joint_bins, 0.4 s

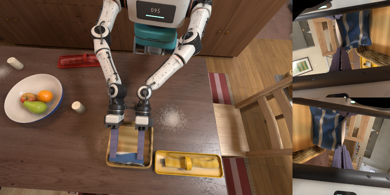R joints 88 1 -96 35 43 -31 -32, 852 -46 150, 90 12 -41, 40 5 91, 3. L joints 96 -6 -124 36 53 -42 -5, 837 63 149, 91 12 -41, -40 -6 -91, 3. Torso joints 232. Base. Camera 854 82 754, -42 -7 -90, -19 98 2

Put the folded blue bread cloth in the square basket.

125 128 127 127 117 132 138 11 125 127 126 127 120 129 135 10 128 128 128 128
